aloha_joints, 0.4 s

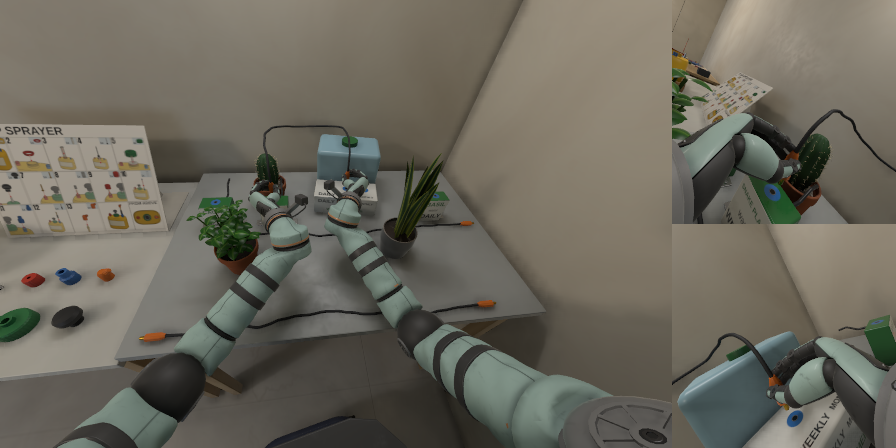R joints 46 9 -7 78 -42 -62 157, 736 -244 127, 98 8 -20, 12 -97 19, 9, tips 13 26 105, 21 48 106, 6 48 106. L joints 57 -2 -32 71 -35 -79 172, 699 -12 144, 92 -34 -17, -37 -91 -18, 8, tips 14 -29 104, 20 -50 106, 4 -49 105. Torso joints 163. Base. Head -16 34. Camera 200 -26 516, 65 -23 -73, -27 -96 6
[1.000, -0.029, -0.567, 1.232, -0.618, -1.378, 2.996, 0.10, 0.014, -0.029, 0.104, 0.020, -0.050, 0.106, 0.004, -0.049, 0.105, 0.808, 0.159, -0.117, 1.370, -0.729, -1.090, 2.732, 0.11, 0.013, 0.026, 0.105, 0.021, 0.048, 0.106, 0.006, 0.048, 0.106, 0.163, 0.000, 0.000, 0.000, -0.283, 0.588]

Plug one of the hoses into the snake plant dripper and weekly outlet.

[0.990, -0.031, -0.570, 1.233, -0.615, -1.381, 2.979, 0.00, 0.016, -0.050, 0.096, 0.018, -0.039, 0.101, 0.005, -0.039, 0.100, 0.795, 0.173, -0.140, 1.347, -0.769, -1.072, 2.744, 0.00, 0.015, 0.045, 0.098, 0.019, 0.040, 0.103, 0.005, 0.039, 0.101, 0.163, 0.000, 0.000, 0.000, -0.282, 0.587]
